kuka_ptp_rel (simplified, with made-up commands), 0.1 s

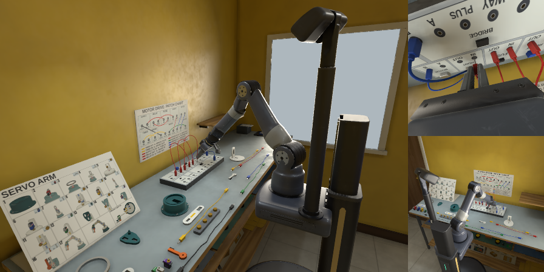R joints 20 46 87 51 17 -68, 636 -155 76, 62 2 -79, -3 100 0, 11. Torso joints 525. Base. Camera -106 1036 606, 49 -83 -27, -87 -50 -3

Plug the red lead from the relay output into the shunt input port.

PTP_REL {A1 -0.01, A2 0.31, A3 -0.17, A4 0.34, A5 -0.09, A6 -0.35}
GRIP(0.0)
